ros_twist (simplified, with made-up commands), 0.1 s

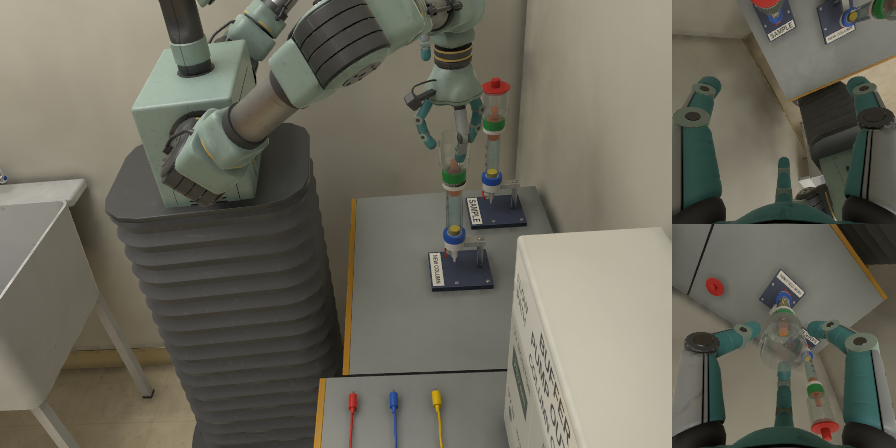R 470 -135 301, 0 0 -100, -9 100 0, 61, tips 0 -38 146, 33 20 146, -34 20 146. L 447 96 410, 0 0 -100, 0 -100 0, 142, tips 0 82 147, 71 -41 147, -71 -41 147. Base. Camera 306 -1057 844, -5 80 -60, 99 -3 -12

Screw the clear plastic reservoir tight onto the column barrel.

right_twist: {linear: {x: -0.003, y: -0.002, z: 0.003}, angular: {x: 0.00, y: 0.01, z: 2.07}}
right_gripper: {position: 0.062}
right_thumb: {thumb_x: 0.000, thumb_y: 0.000, thumb_z: 0.000}
right_index: {index_x: 0.010, index_y: -0.008, index_z: 0.001}
right_middle: {middle_x: 0.000, middle_y: 0.000, middle_z: 0.000}
left_twist: {linear: {x: 0.000, y: 0.000, z: 0.000}, angular: {x: 0.00, y: 0.00, z: 0.00}}
left_gripper: {position: 0.142}
left_thumb: {thumb_x: 0.000, thumb_y: 0.000, thumb_z: 0.000}
left_index: {index_x: 0.000, index_y: 0.000, index_z: 0.000}
left_middle: {middle_x: 0.000, middle_y: 0.000, middle_z: 0.000}
cmd_vel: {linear: {x: 0.000, y: 0.000}, angular: {z: 0.00}}
